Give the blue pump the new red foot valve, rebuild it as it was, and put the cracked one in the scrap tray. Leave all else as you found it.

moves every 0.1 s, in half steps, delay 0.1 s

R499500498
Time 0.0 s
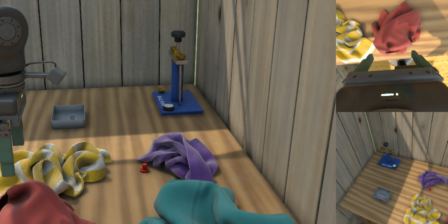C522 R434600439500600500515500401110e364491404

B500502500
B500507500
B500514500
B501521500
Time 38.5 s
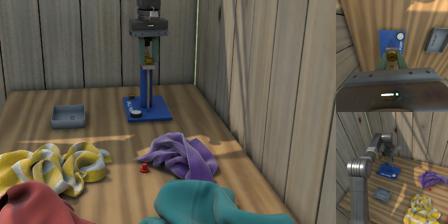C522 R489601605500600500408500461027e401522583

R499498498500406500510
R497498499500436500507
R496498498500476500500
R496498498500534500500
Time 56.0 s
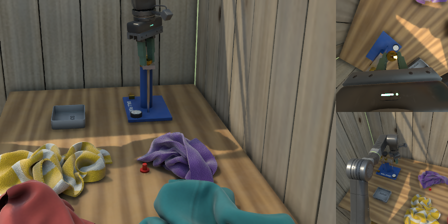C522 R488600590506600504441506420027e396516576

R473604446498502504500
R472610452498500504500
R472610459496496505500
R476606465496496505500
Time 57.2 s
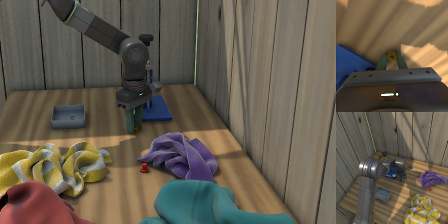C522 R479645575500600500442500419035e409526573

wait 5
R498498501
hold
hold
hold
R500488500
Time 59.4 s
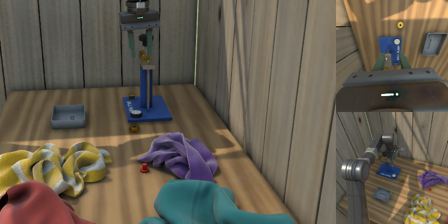C522 R484590597507600500402507480039e392512577

R505424577504542499500
R502448588504538502500
R497472594505534507500
R495500591503528508500
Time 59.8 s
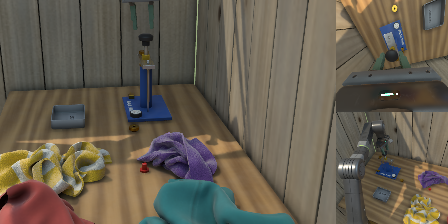C522 R485576615507600500401507511039e392515584

R497514577501522509500
R497520553500514507500
R497518527499508506500
R496508508
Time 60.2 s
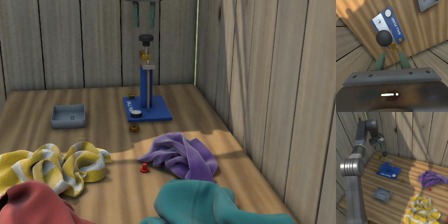C522 R484579630501600500403501526039e398525594

hold
hold
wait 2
R499500496
hold
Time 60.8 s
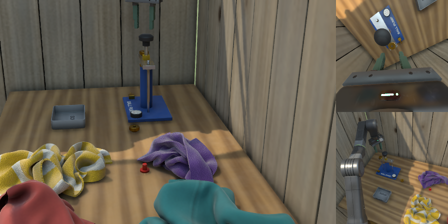C522 R484580631500600500404500527039e399526595

hold
hold
R498510497500496500500
R498524497500494500500
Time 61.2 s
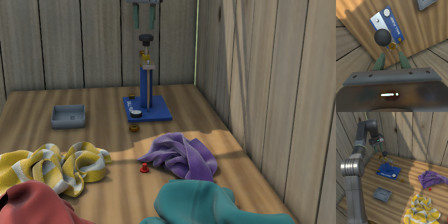C522 R484580630500600500403500526039e399526595

R498548497
R499568498500498500500
R499572498
R497564499
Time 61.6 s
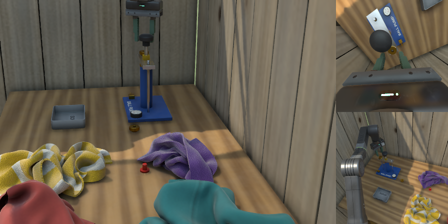C522 R484593630500600499403500523039e399526595

R496544498
R498526497
R498510497
hold
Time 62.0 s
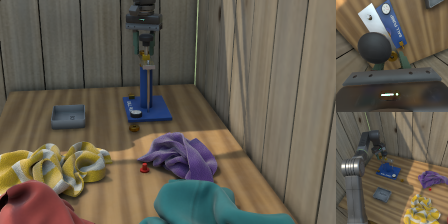C522 R484602630500600499403500523039e400527596

hold
R499496498500500500480
hold
hold
hold
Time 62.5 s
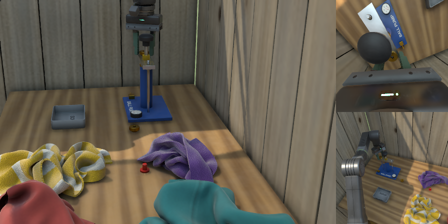C522 R484602630500600499403500523039e400527596

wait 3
R499498498502500499490
hold
hold
R499498498502462499500
R499498498502422499500
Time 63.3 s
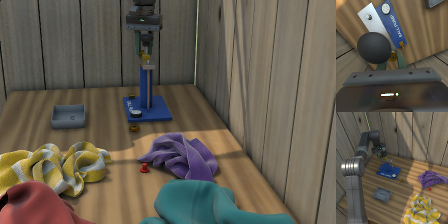C522 R484602630500600500403500523027e400527596

R499498498500400500500
R499498498500394500500
R499498498500392500500
R498498497500396500510
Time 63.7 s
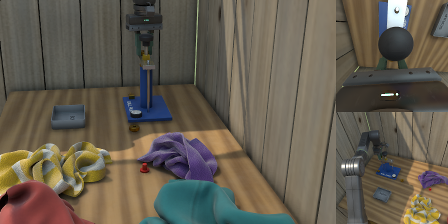C522 R484602630500600500410500457027e400527596

R498498497500430500507
hold
R498498497500534500500
R499498498500584500500
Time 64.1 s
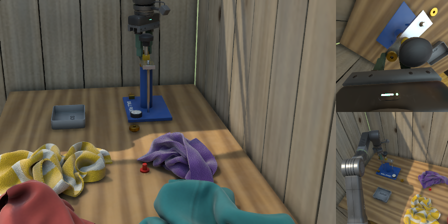C522 R484602630500600499443500418037e399527596

R499500498500606500500
R499500498502610499500
R498498497502610499500
R498496497500610500500
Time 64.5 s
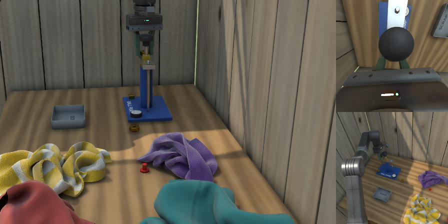C522 R484602630500600500401500486034e400527596

R499498498500604500500
R499498498500594500490
R499498498500564500500
R499498498500524500500
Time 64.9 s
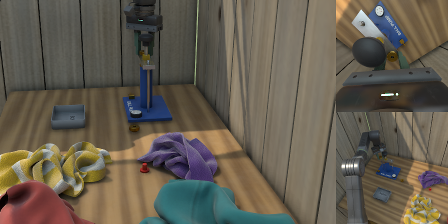C522 R484602630500600500414500550034e400527596

R499498498500464500500
R499498496502414499500
R499498496502394499500
R499498496500390500496
